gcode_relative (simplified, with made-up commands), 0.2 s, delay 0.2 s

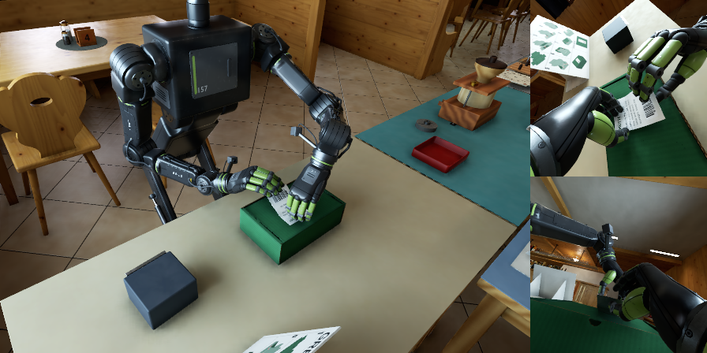R 430 -20 901, 83 50 -24, 33 -8 94, 20, tips 17 29 124, 21 64 125, 3 64 125, -13 65 121, -28 67 109. L 506 -2 878, -5 11 -99, -21 97 11, 32, tips 15 -23 124, 21 -71 125, 5 -69 125, -13 -71 122, -28 -73 109. Base. Camera 951 -543 1517, -58 53 -62, 64 77 6

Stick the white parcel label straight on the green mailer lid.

T1 G91 G1 X-0.7 Y-0.3 Z-0.3 A0.0 B0.0 C0.0 S20.3
T2 G91 G1 X0.0 Y0.0 Z0.0 A0.0 B0.0 C0.0 S38.4
T2 M100 (index) -0.9 0.8 -0.2
